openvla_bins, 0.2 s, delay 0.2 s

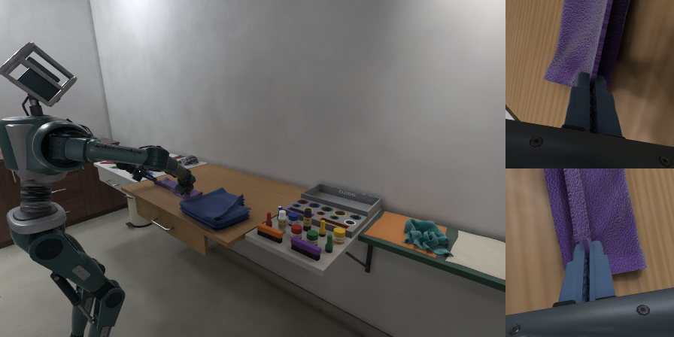R -368 128 1476, -14 48 86, 57 -68 47, 3. L -633 72 1701, 73 48 48, -42 87 -24, 3. Base. Camera 1403, -1 -96 -29

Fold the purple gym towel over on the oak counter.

128 131 126 127 129 128 41 127 130 128 127 129 128 22 128 128 128
